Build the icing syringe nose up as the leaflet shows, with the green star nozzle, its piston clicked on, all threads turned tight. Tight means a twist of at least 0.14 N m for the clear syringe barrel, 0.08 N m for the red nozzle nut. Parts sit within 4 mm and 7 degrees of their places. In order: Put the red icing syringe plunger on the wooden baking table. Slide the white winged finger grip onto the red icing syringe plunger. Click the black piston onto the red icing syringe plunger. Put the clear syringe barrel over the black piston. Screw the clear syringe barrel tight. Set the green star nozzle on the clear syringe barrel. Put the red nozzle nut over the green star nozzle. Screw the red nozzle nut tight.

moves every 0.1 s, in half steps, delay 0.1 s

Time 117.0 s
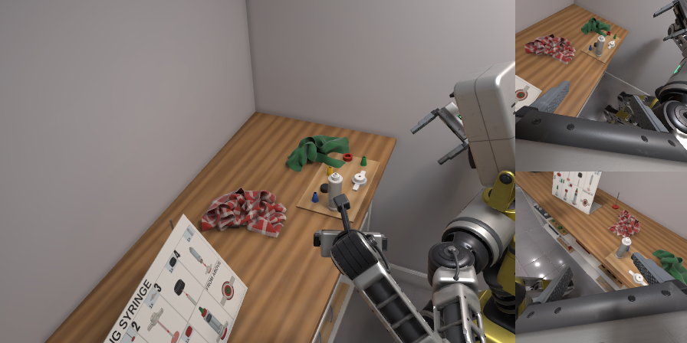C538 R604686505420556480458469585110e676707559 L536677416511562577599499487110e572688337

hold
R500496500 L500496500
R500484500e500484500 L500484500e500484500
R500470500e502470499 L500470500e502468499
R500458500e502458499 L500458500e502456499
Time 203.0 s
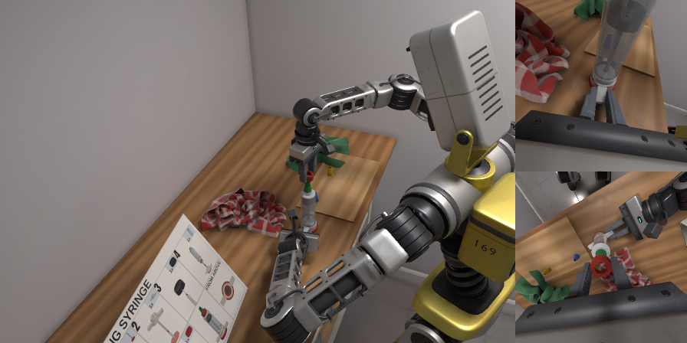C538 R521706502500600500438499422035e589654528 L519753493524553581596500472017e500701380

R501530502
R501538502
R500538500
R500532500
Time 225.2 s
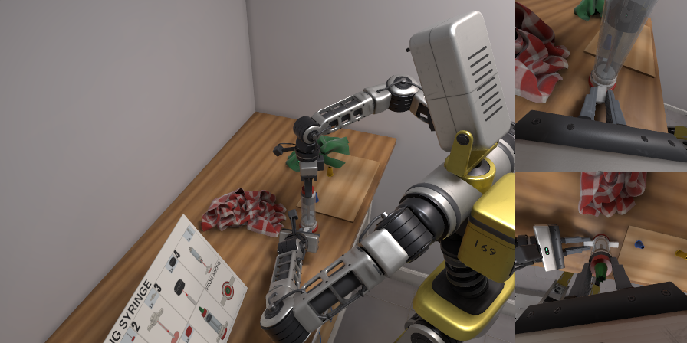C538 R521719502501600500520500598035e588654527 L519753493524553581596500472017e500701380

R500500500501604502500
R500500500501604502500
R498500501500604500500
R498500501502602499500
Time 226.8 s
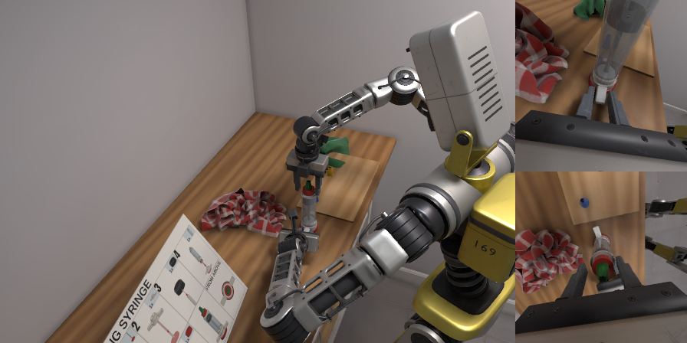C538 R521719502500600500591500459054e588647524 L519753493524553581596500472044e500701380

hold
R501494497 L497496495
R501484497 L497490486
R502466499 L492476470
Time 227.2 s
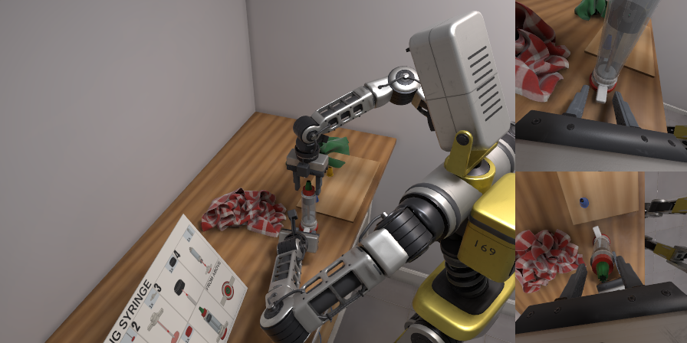C538 R521717502500600500591500459054e588646524 L518751491524553581596500472044e500700379

R503446501 L486460451
R515434498 L481448437
R534430495 L481440433
R552434491 L485446442
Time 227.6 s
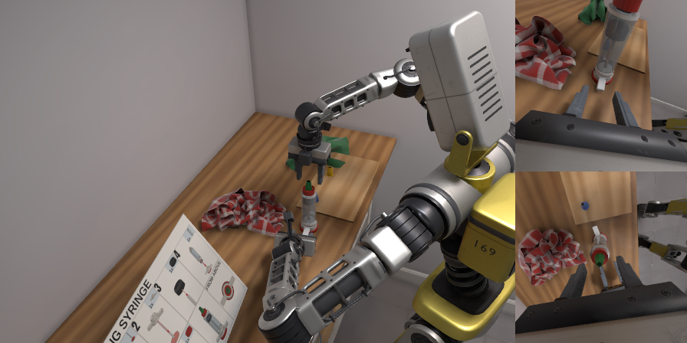C538 R525704501500600500591500459054e592639525 L514741479524553581596500472044e500685367

R565440489 L491462459
R561454491 L493478479
R544468493 L495490491
R525482495
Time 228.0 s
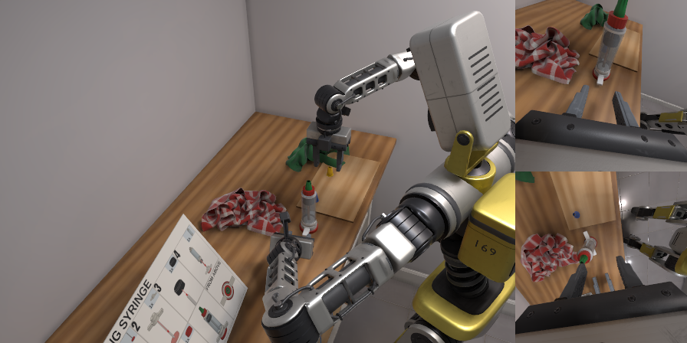C538 R537694499500600500591500459054e603630529 L513735473524553581596500472044e502676362

hold
hold
hold
hold
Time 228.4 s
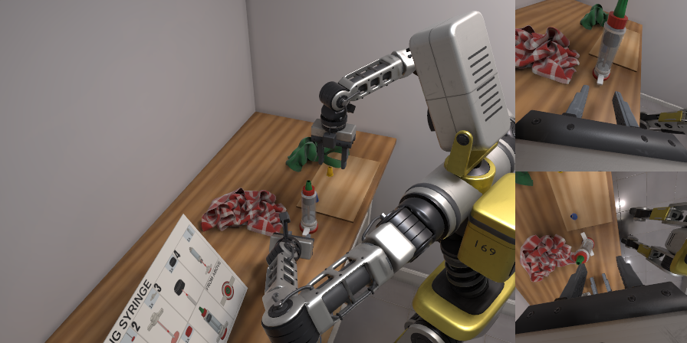C538 R538693499500600500591500459054e603630529 L513735473524553581596500472044e502676362

hold
hold
hold
hold
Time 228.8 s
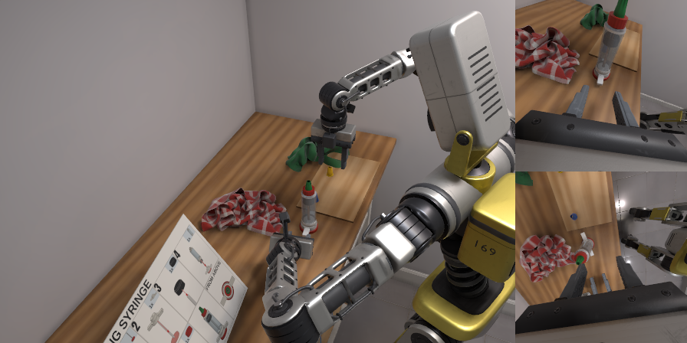C538 R538693499500600500591500459054e603630529 L513735473524553581596500472044e502676362

hold
hold
hold
hold
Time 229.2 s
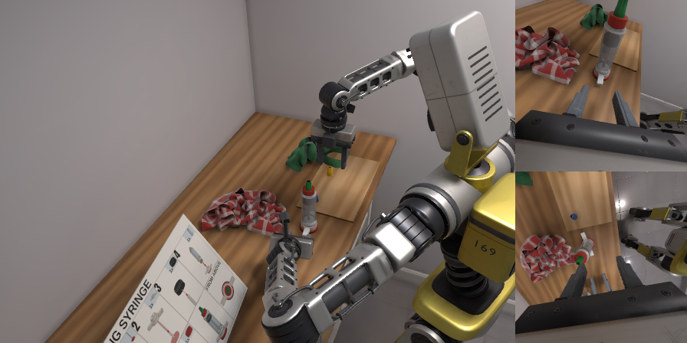C538 R538693499500600500591500459054e603630529 L513735473524553581596500472044e502676362

done
